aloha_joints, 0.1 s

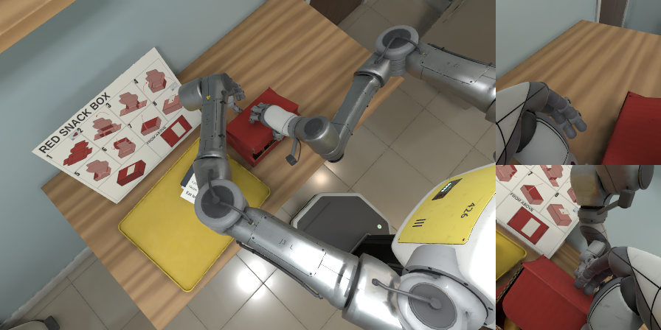R joints 63 24 -85 115 12 -95 99, 575 69 111, 23 1 -97, 97 8 23, 73, tips 11 7 134, 25 95 135, 6 96 135, -11 94 131. L joints 70 32 -72 64 109 -55 1, 712 46 63, -48 -23 -85, -70 68 21, 41, tips 14 -23 134, 26 -80 135, 7 -80 135, -11 -43 71. Torso joints 778. Base. Camera 375 346 939, 18 -18 -97, -71 -71 0
[1.229, 0.565, -1.265, 1.113, 1.903, -0.953, 0.020, 0.40, 0.014, -0.023, 0.134, 0.026, -0.080, 0.135, 0.007, -0.080, 0.135, -0.011, -0.043, 0.071, 1.100, 0.412, -1.480, 2.001, 0.212, -1.654, 1.733, 0.70, 0.011, 0.007, 0.134, 0.025, 0.095, 0.135, 0.006, 0.096, 0.135, -0.011, 0.094, 0.131, 0.778, 0.000, 0.000, 0.000]

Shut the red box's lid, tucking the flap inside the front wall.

[1.229, 0.566, -1.266, 1.116, 1.903, -0.952, 0.023, 0.43, 0.013, -0.020, 0.135, 0.026, -0.080, 0.135, 0.007, -0.080, 0.135, -0.011, -0.043, 0.071, 1.097, 0.409, -1.420, 1.992, 0.365, -1.646, 1.686, 0.56, 0.011, 0.015, 0.134, 0.025, 0.090, 0.135, 0.006, 0.093, 0.135, -0.011, 0.090, 0.131, 0.777, 0.000, 0.000, 0.000]
